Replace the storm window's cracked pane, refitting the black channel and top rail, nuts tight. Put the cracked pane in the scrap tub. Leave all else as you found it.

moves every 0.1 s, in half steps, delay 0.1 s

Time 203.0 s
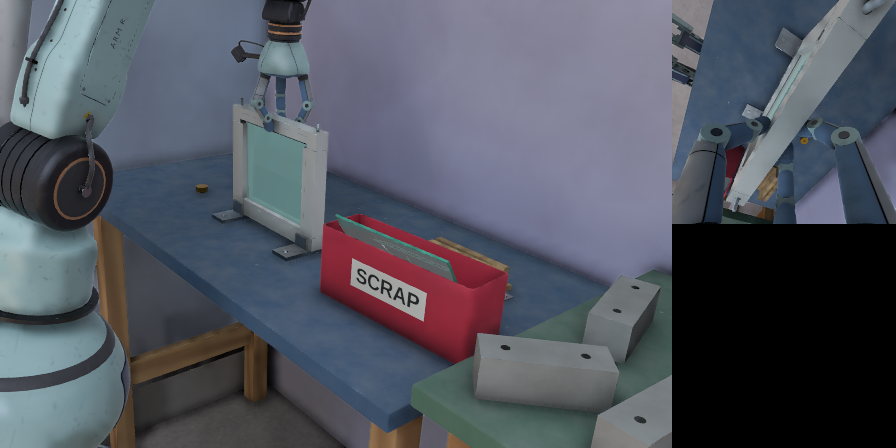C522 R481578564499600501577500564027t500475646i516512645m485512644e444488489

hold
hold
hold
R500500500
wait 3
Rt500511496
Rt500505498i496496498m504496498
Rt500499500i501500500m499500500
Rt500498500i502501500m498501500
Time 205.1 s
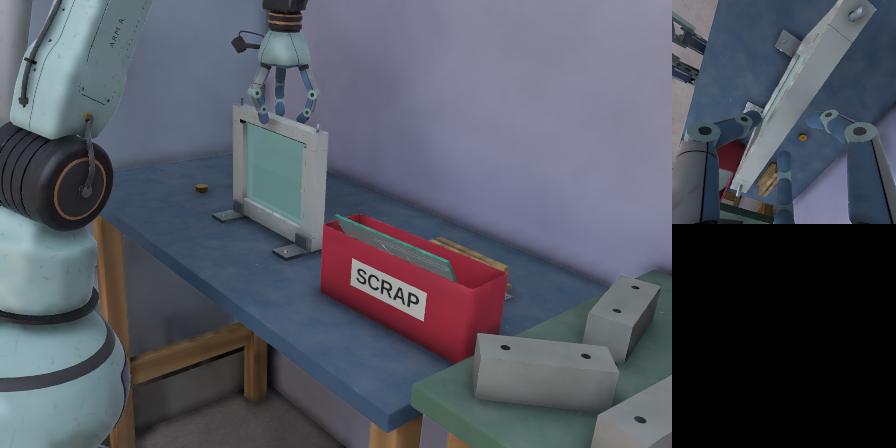C522 R482569564499600502575500566059t500462647i533519646m468519646e443487488

R487430513498460499500t500510500i491495500m508495500
R470448533497446498500t500504500i495497499m504497499
R449478554498438499500t500504500i496498500m504498500
R434494570500432500500t500502499i497498499m503498499
R426498577500430500500t500507498i491495497m509495497
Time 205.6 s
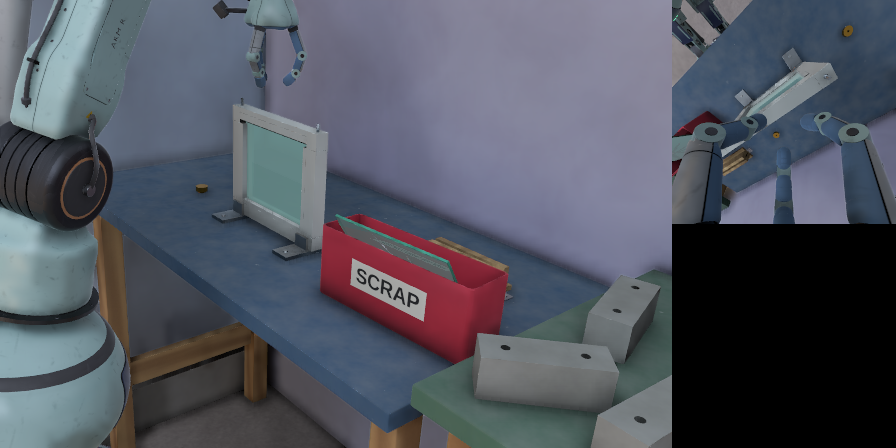C522 R471558576500600500533500594043t500470646i525515646m474515646e441489494

R425500579500428500500t500502500i498499500m502499500
R425502579500426500500t500505499i493496498m506497498
R427502580503426500500t500499501i500500501m499500501
R425502581503426500500t500499501i503502501m498502501
R425510579502422501500m496502502
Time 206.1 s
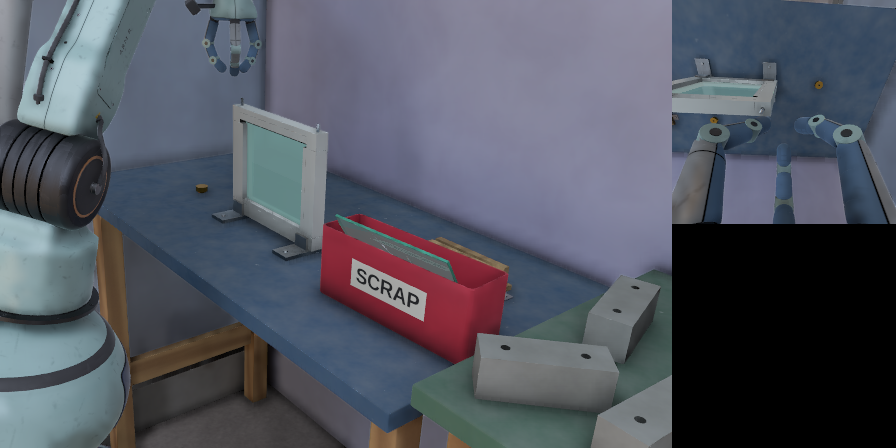C522 R451558598500600500464500593033t500474646i520512645m479512645e436497512

R429524574500418500500
R439548564500416500500
R453572552502416501500
R471590535503422500500
R484602518503430500500
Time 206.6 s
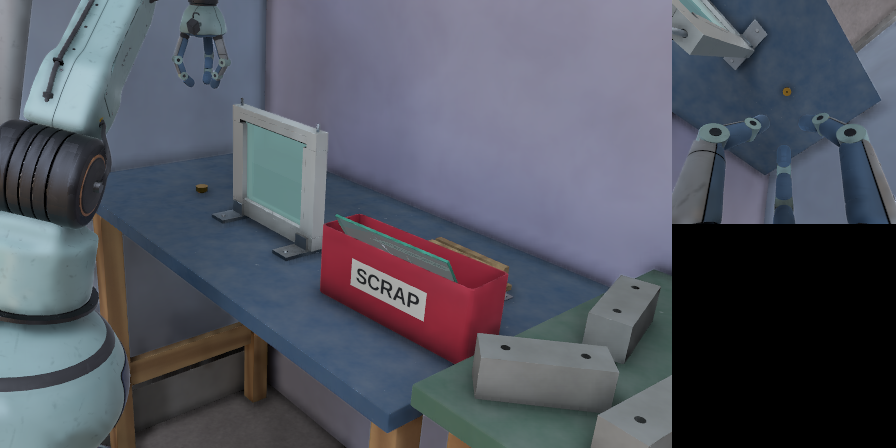C522 R436574614500600500408500540039t500473646i524514646m476514646e431509527

R492608507502438501500
R499610502502442501500
R502608501501444498500
R502610501501444498500
R500602500501452498500
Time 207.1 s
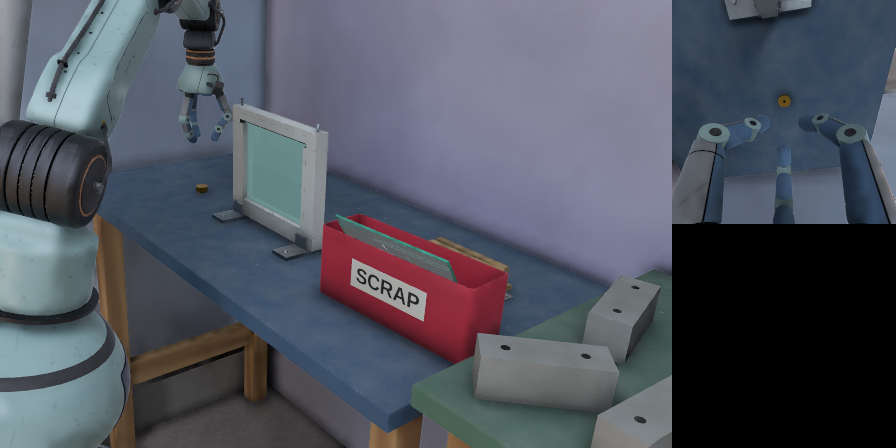C522 R435605615500600500401500484039t500473646i524514646m476514646e432515532

R500586500500468500500
R500568500502482501500
R500544500
R500520500
R500508500500500500500
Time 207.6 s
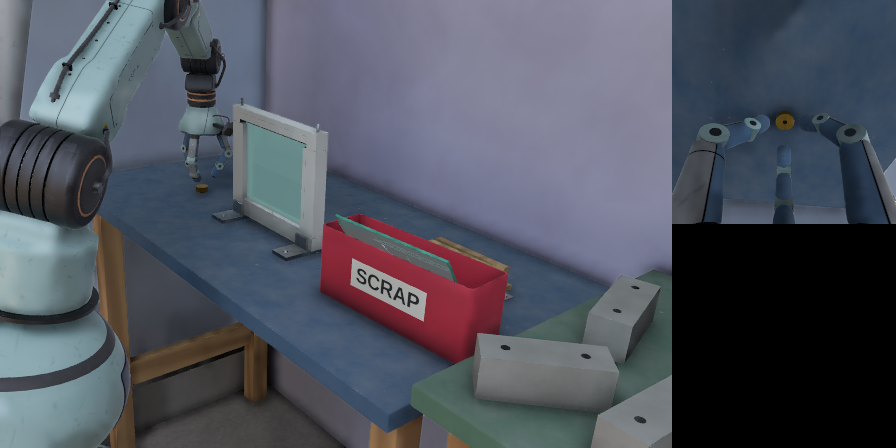C522 R435620615499600500405500468039t500473646i524514646m476514646e433521536

hold
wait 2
R500506500
R499514502
R499522502
R499526502t500505500i497498500m504498500
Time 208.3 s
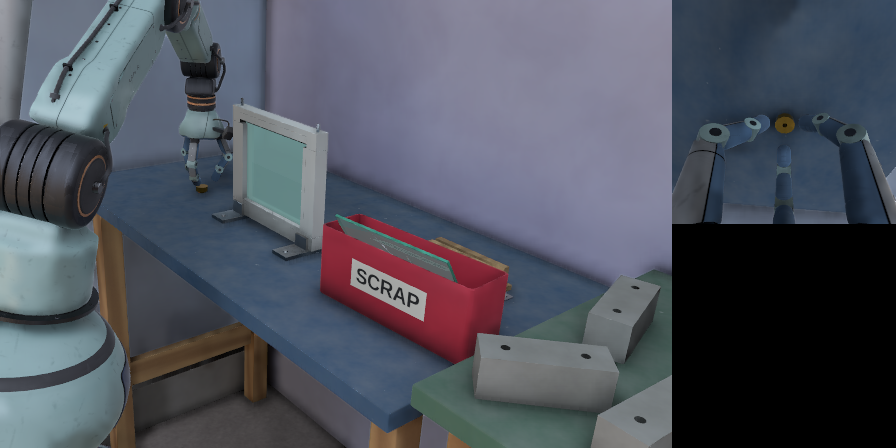C522 R435623615499600500405499468039t500473646i524514646m476514646e433522537

R498524499
R498516499t500505500i497498500m504498500
R500508500t500505500i496498500m504498500
Rt500505500i497498500m504498500
Rt500505500i496498500m504498500
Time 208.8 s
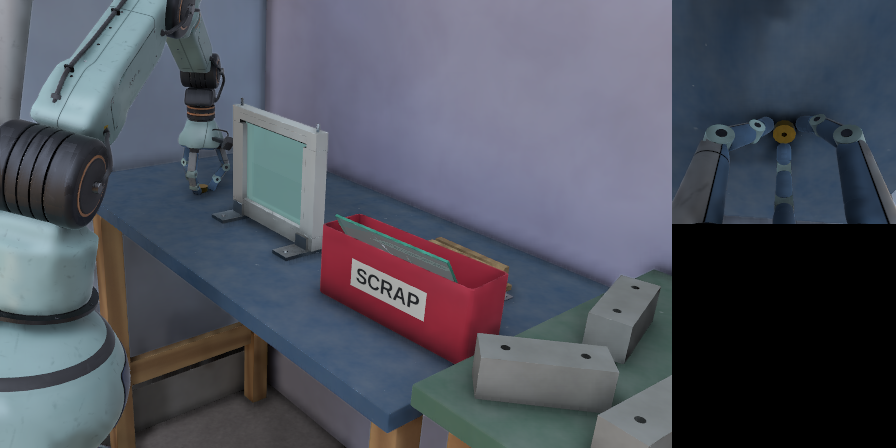C522 R435627615499600500405499468028t500479646i520512646m481511647e433524538

Rt500505500i496498500m504498500
Rt500501500i499499500m504497500
Rt500502499i498498499m503498499
Rt500506497i492495496m508495496
Rt500510495i488493494m511493493
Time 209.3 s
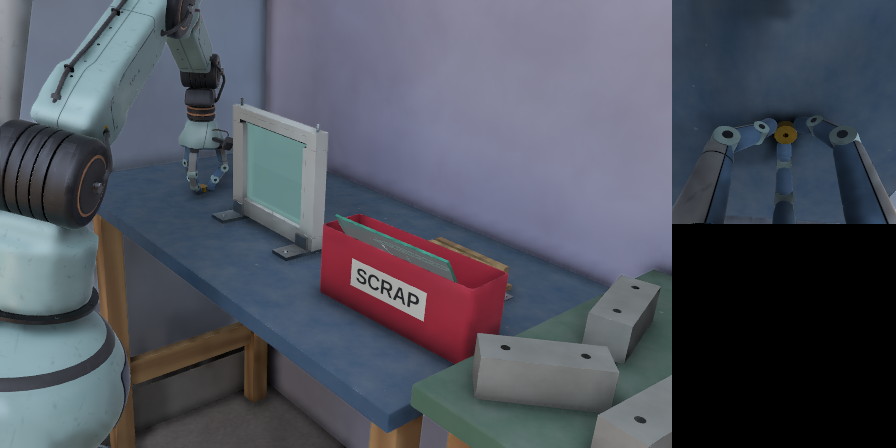C522 R435627615499600500405500468023t500482647i519510647m484509647e433524538

R500498500t500508496i490495495m509495495
R500490500i491495496m508495496
R501478498500498500500t500507497
R505460494500494500500
R508442489500488500500
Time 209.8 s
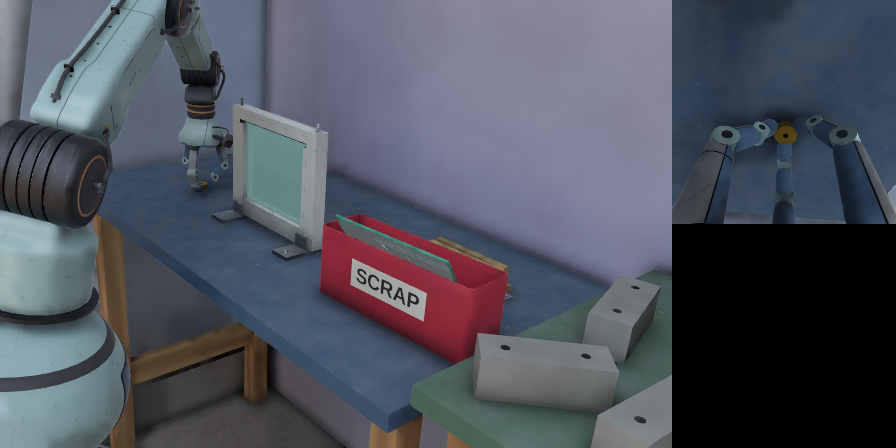C522 R435624615499600500406500467021t500483646i518510646m484509646e433521536

R516424482500478500500
R523412477498472499500
R525408474498468499500t500509496i489494494m510494494
R523410473500468500500t500510496i488493494m512493494
R523408473500468500500i487493493m512493493
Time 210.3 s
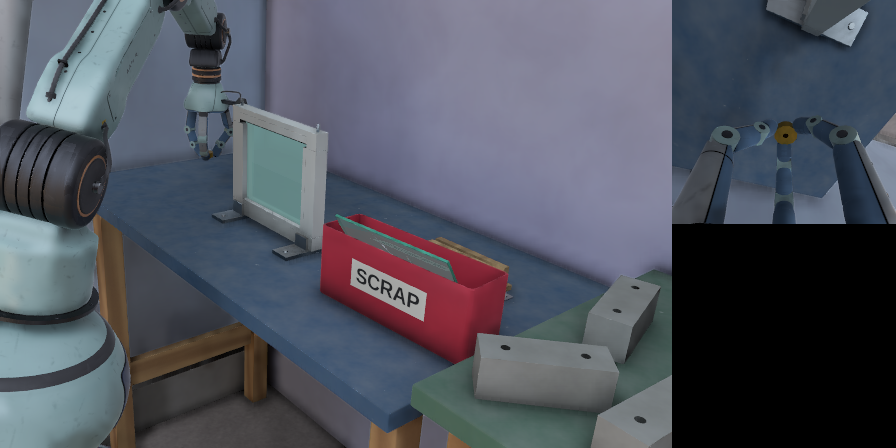C522 R440601609500600500416500446021t500483646i517510646m484509646e435509525

R526406472498468499500i487493494
R526406472498468499500t500510495
R525408471500468500500
R527410468500468500500
R535418461498468499500
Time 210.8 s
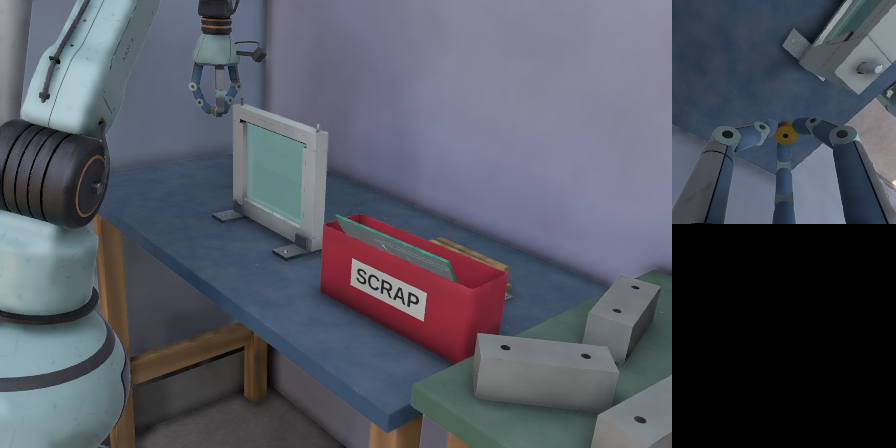C522 R447576601500600501437500423020t500484646i517510646m485509646e436499514

R542442454498472499500
R549462449500474500500
R545484454500480500500
R533502463498488499500
R519514479498494499500
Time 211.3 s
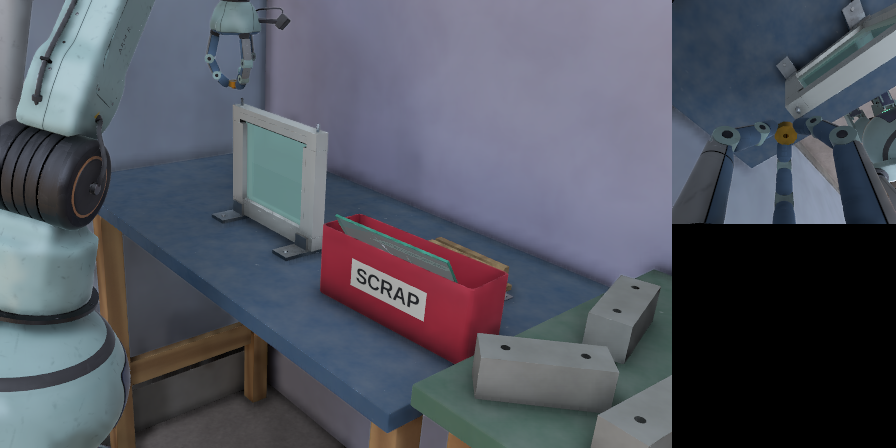C522 R458564589500600501456501410020t500484646i517510646m485509646e439493503

R509516492
hold
R500502500
hold
hold
hold
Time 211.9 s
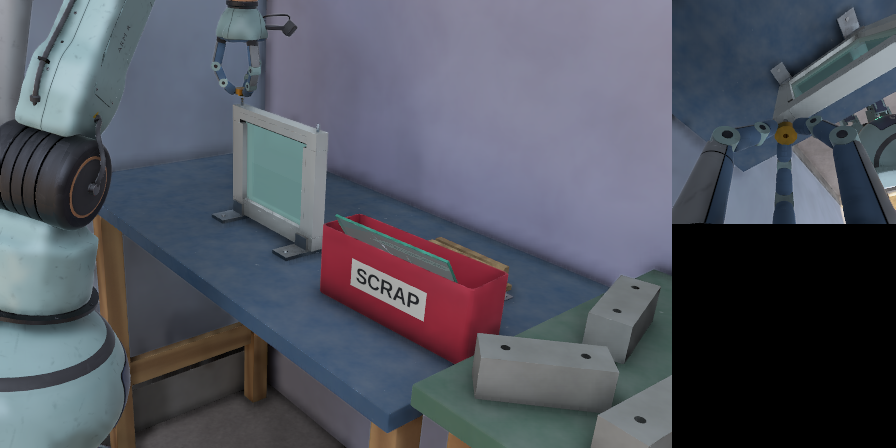C522 R460567587501600500458500409020t500484646i517510646m485509646e440492503

R500502500
R500506500
R502508501
R502510501
R500510500
R500510500
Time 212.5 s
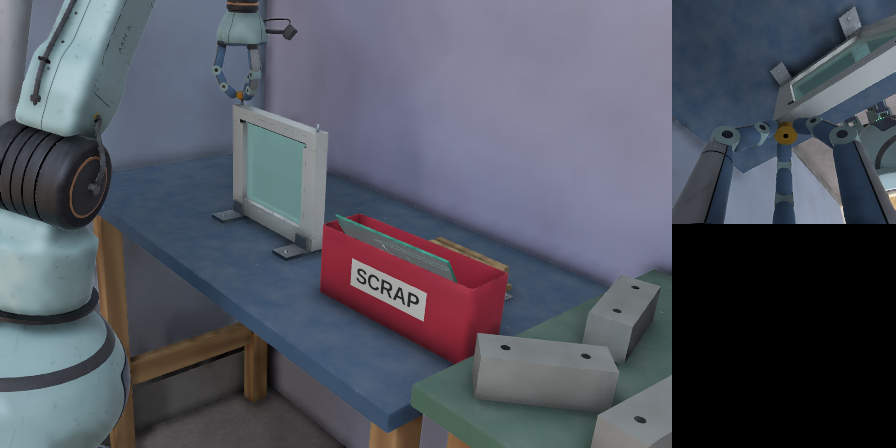C522 R460569587501600500458500409020t500484646i517510646m485509646e440493503

R500510500
R500510500
R500510500
R500510500
R500500500
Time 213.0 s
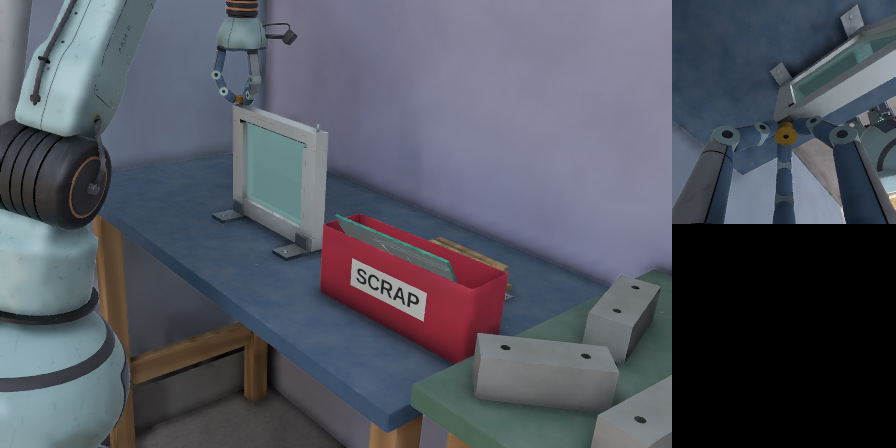C522 R460571587501600500458501409020t500484646i517510646m485509645e440493503

hold
hold
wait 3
R500502500500546500500
R500502500500592500500m511492495
R500500500502608501500
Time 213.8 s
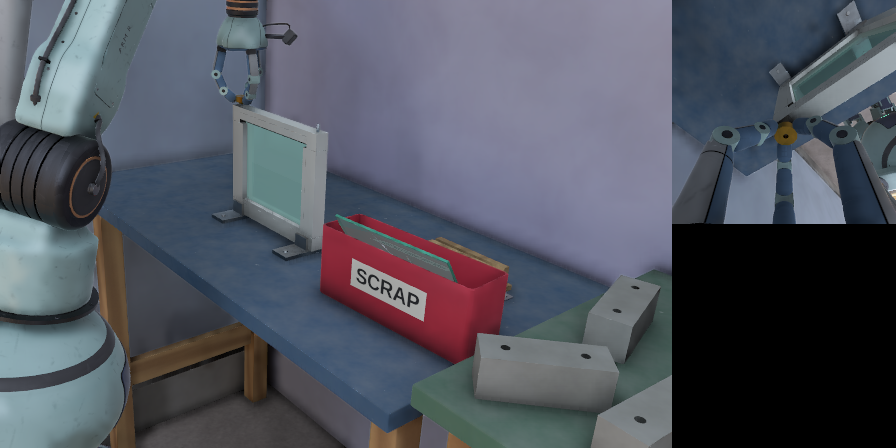C522 R460571587501600500438500422020t500484646i518510646m485510645e440493503

R500500500502610501500
R500502500499610502500
R500502500499610502500
R500502500500612500500
R500502500500610500500
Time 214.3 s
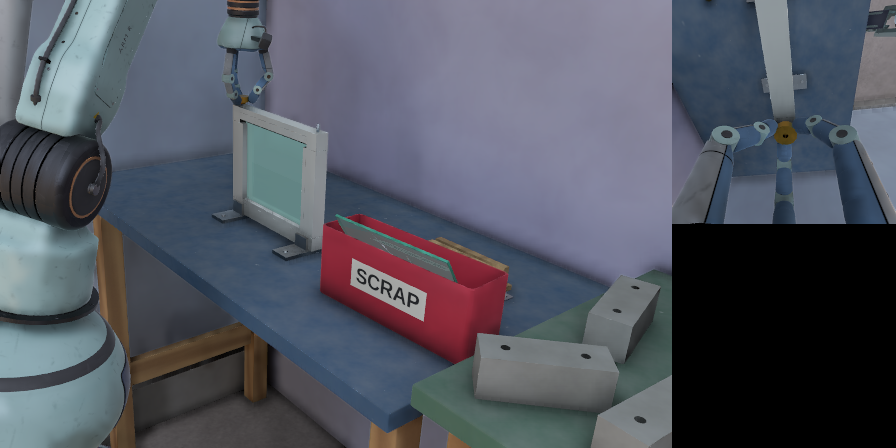C522 R461571587500600500401500514020t500483646i518509646m485509646e440493503

R500502500502610501500
R500502500502608501500
R498502499499608502500
R498502499499612502500
R497502500500610500500
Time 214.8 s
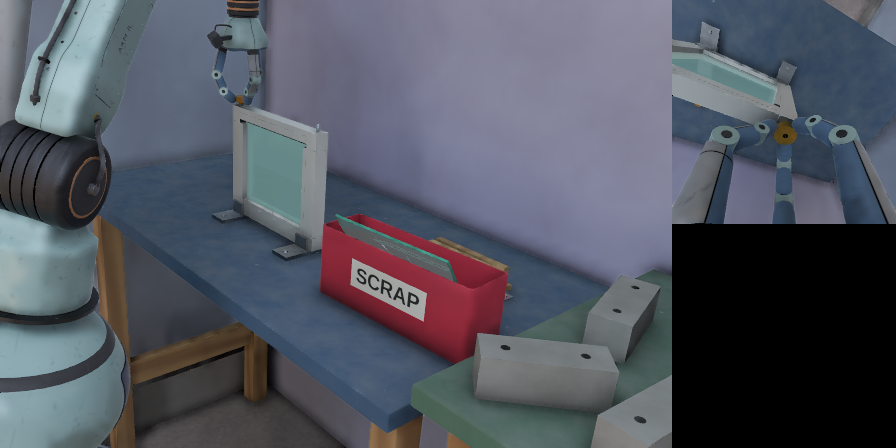C522 R461571586500600500462500593020t500483646i517509646m485509646e440493503

R497502500500610500500
R499502502502610501500
R499502502502610501500
R497502500500608500500
R499502502500608500500
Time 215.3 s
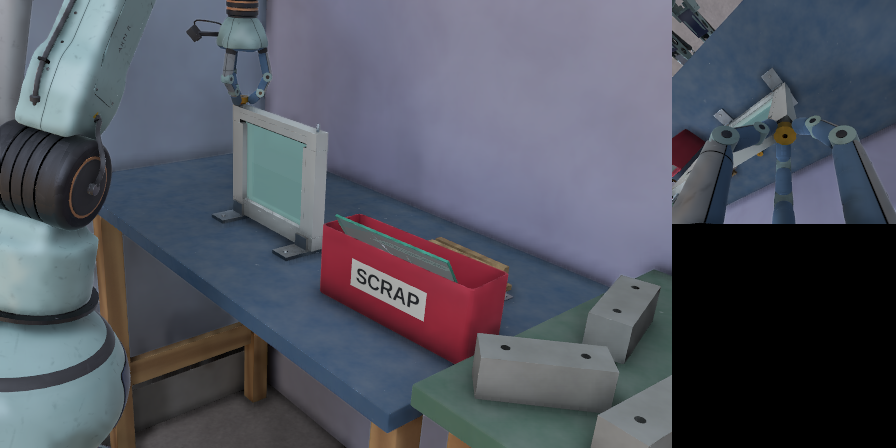C522 R460571586501600500562500579020t500483646i517509646m484509646e440492503

R499502502502610501500
R499502502502608501500
R498502503499612502500
R498502503499610502500
R500502503502610501500
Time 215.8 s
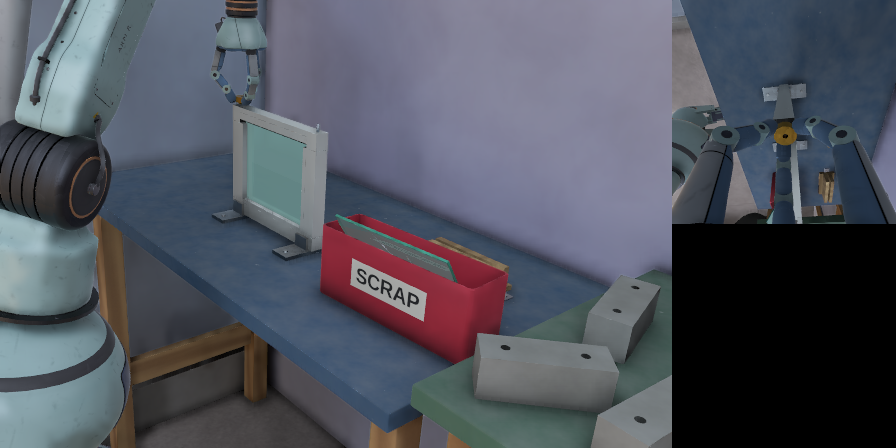C522 R460571586500600499599500486020t500483646i517510646m484509646e440493503

R500502503503608500500
R500502503500608500500
R500502503499608502500
R500502503500610500500
R500502503500604500500
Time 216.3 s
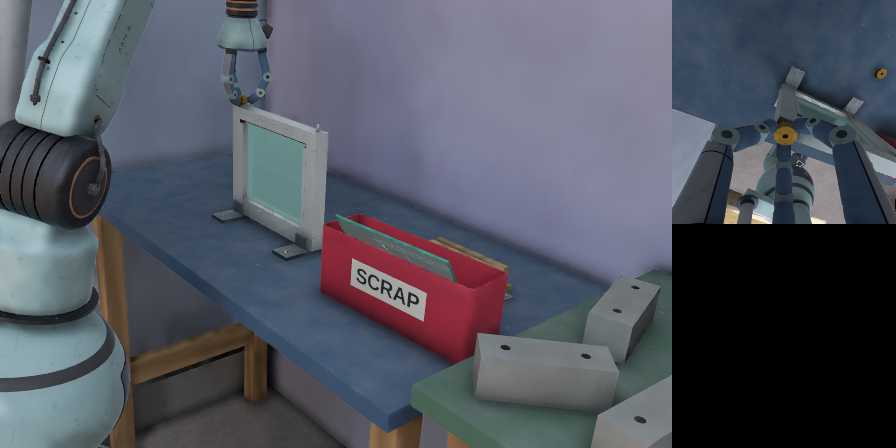C522 R460571587500600500538500408020t500483646i517510646m484509646e440493503

R500502503500564500500
R499502502500522500500
hold
hold
R500502500500496500500t500507497i490495495m509494495
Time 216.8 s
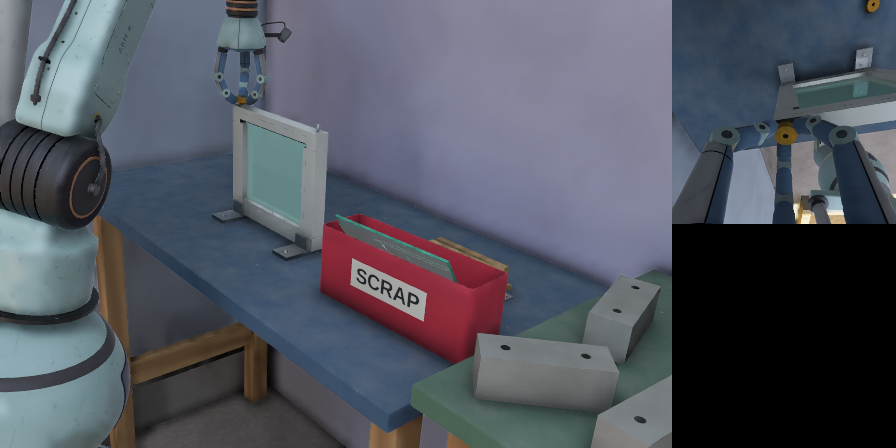C522 R460571587500600500499500400020t500483646i517510646m484509646e440493503

R501502498500486500500t500502499i496498499m503498499
R501502498500446500500t500499500i501501500m499501500
R501502498500404500500t500497500i503501500m497502500
R501502498501384498500t500496500i505502500m496503500
R500502500501380498500t500494500i506502500m495504500
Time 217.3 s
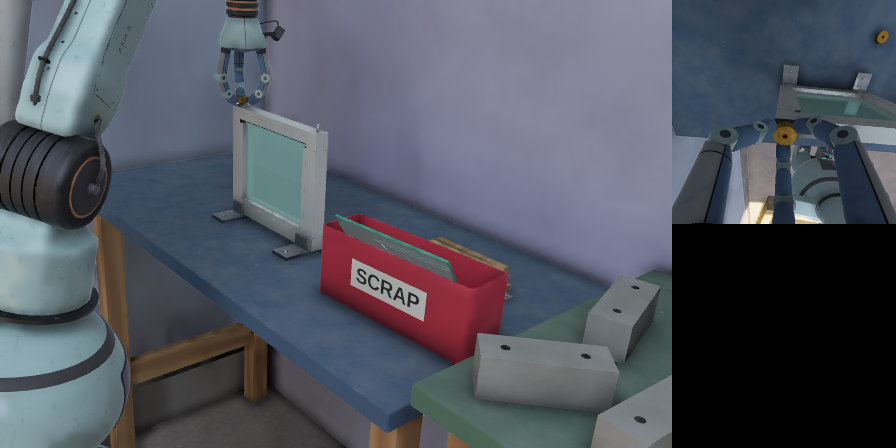C522 R460571586500600500547500412025t500481646i519511646m482510646e440493503

R500500500500382500500t500494500i503502500
R500500500500384500500t500497500i501501500m498502500
R500500500500382500500
R500500500498382499500
R500500500500382497500
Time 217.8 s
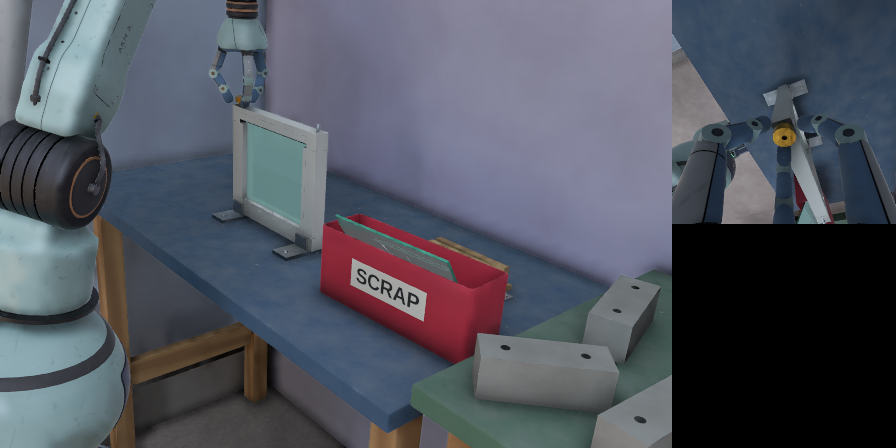C522 R460571586500600500600500505035t500475646i522513646m478513646e440493503

R500500500500384500500
R501500498500382500500
R502500501500382500500
R500500500500382500500
R500500500500382500500
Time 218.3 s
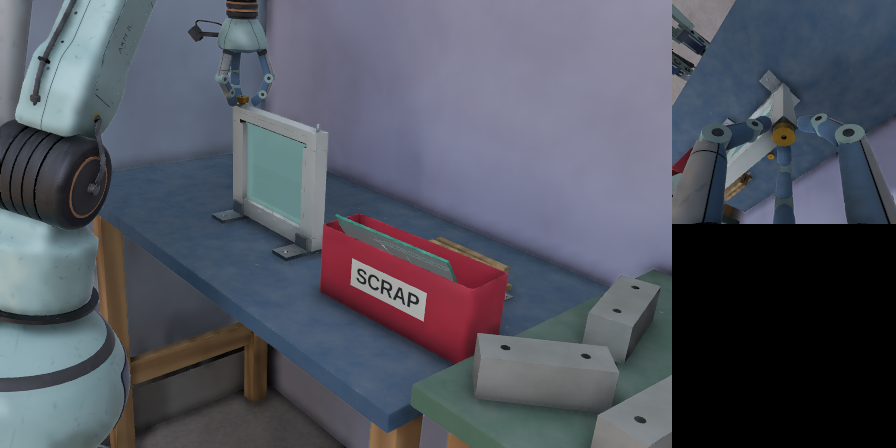C522 R460571586500600500539500592035t500475646i522513646m478513646e440493503

R500500500500382500500
R500500500500384497500
R500500500500382497500
R500500500500380500500
R500500500500380500500
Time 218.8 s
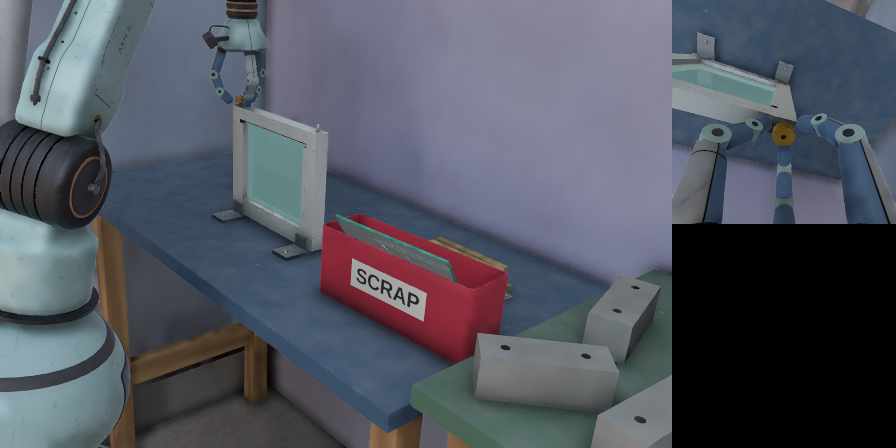C522 R460571586501600500435500576035t500475646i522513646m478513646e440493503

R500500500500380500500
R500500500500382500500
R500500500501384498500
R500500500501384498500
R500500500500382497500t500504500i497498500m504498500
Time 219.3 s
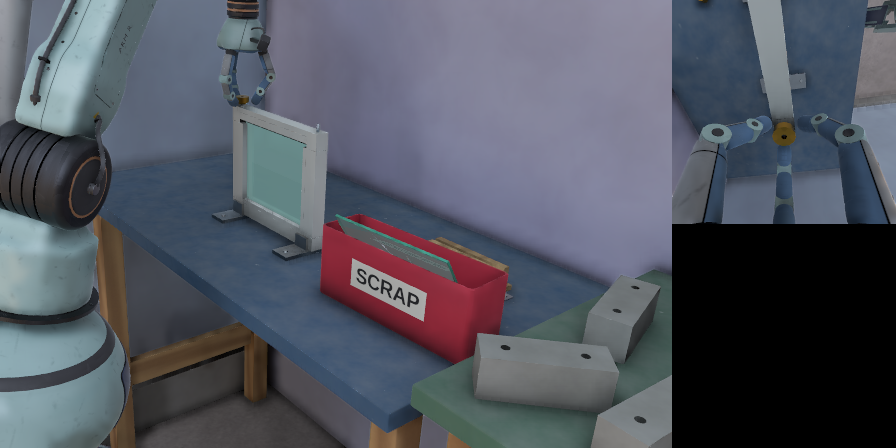C522 R460571586500600500403500474035t500475646i522513646m478513646e440493503

R500500500498382499500
R500500500500390500500t500504500m504498500
R500500500500436500500t500504500i497498500m504497500
R500500500500490500500t500504500i497498500m504497500
R500500500500548500500t500504500i497498500
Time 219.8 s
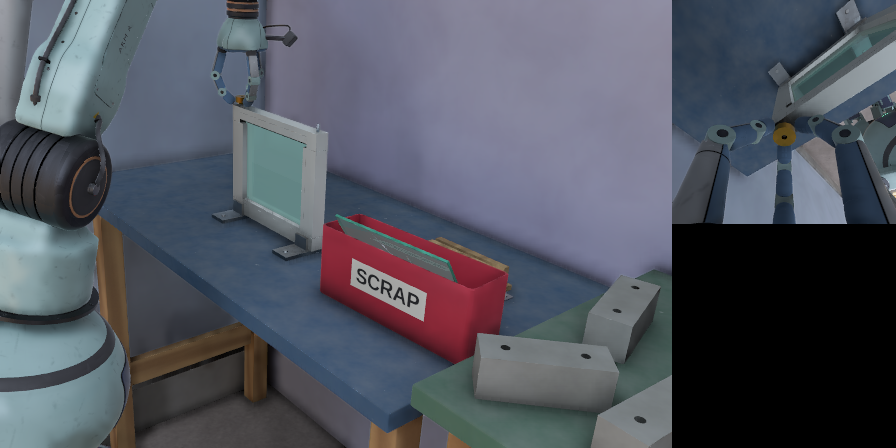C522 R460571586500600500455500411025t500480646i519511646m482510647e440493503

R500500500500594500500t500499500i496498500m499500500
R500500500500614500500t500503499i497499499m504497498
R500500500500620500500t500507496i492496496m509494495
R500500500502618501500t500512495i487494494m514491493
R500500500502618501500i487495494m513491493
